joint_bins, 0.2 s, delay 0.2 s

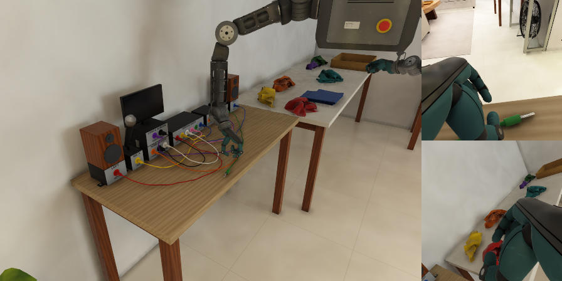R joints -33 46 -12 134 67 -15 26, 345 -98 369, 8 89 -44, 99 -2 15, 9, tips 18 30 106, 18 64 108, 7 43 75, -10 40 66. L joints -54 65 -44 75 134 -37 -149, -254 449 62, -47 4 -88, 7 100 1, 9, tips 17 -30 107, 18 -63 108, 7 -44 74, -10 -41 66. Torso joints 611. Base. Camera -1322 147 726, 83 31 -46, 34 -94 -1

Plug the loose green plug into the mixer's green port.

128 128 128 128 128 128 128 24 128 128 128 128 128 128 128 128 128 128 128 128 137 118 127 114 123 122 127 24 128 128 128 128 128 128 128 128 128 128 128 128 128 128 128 128
